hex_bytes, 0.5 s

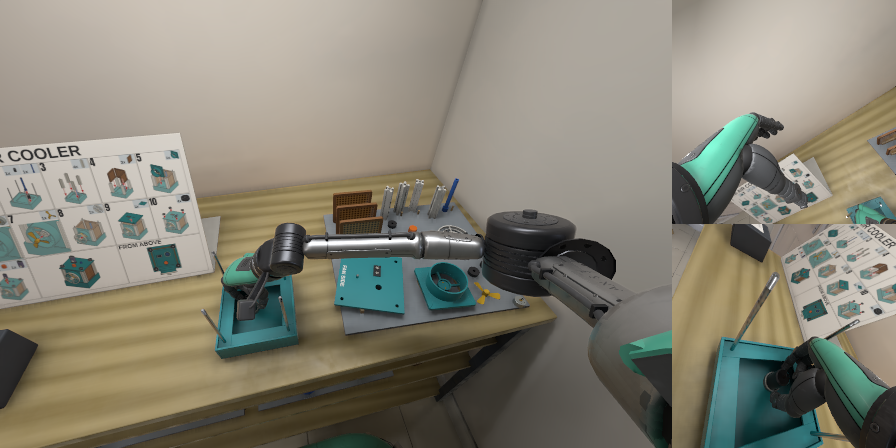R -175 510 284, -1 100 0, -95 -1 32, 22, tips 15 21 124, 15 71 125, 7 44 72, -10 41 64, -21 38 57. L -197 -18 437, 0 100 1, 23 1 -97, 96, tips 15 12 123, 21 -106 124, 4 -106 125, -13 -107 122, -28 -104 102. Base. Head -14 41. Camera 548, 1 70 71, 100 -1 0

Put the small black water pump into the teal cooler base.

7FD803782800800800BB980080080080583380080080080080080080080680C81C800800800800800800000800800800800800800800800800800800800800800800800800800800800
